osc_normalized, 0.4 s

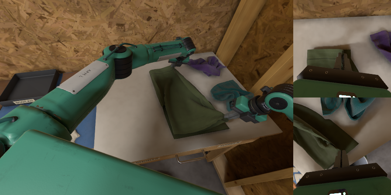R 516 -239 226, 14 31 -94, -16 -93 -33, 2. L 840 59 198, 40 25 -88, 30 -94 -13, 6. Base. Head 17 52. Camera 129 19 737, 59 19 -79, 29 -96 0

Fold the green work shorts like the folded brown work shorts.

[0.039, -0.102, -0.341, 0.008, 0.004, -0.059, 1.00, 0.040, -0.068, -0.203, 0.010, -0.008, 0.000, 0.87, 0.000, 0.000, 0.000, 0.000, 0.000]
